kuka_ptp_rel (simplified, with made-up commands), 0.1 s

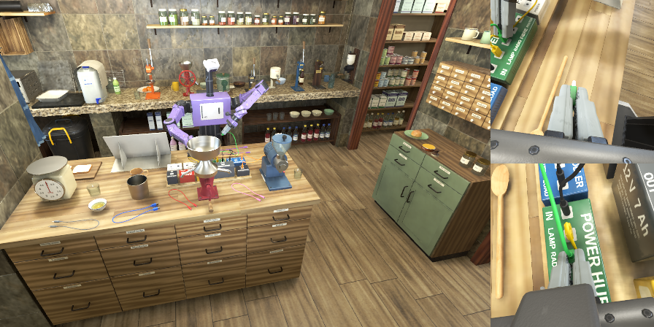R joints 81 27 101 54 91 87 87, 655 -92 84, 1 66 -75, 100 -2 0, 8. L joints 144 37 41 112 -6 -44 135, 471 42 199, 8 -66 -74, -99 -12 0, 8. Torso joints 761. Base. Camera 2383 -282 1128, -82 21 -53, 24 97 1

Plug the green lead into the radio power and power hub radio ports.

R: PTP_REL {A1 -0.22, A2 0.03, A3 -0.03, A4 0.05, A5 -0.04, A6 -0.32, A7 -0.04}
R: GRIP(0.0)
L: PTP_REL {A1 -0.04, A2 -0.02, A3 0.01, A4 -0.06, A5 0.02, A6 -0.03, A7 -0.01}
L: GRIP(0.0)
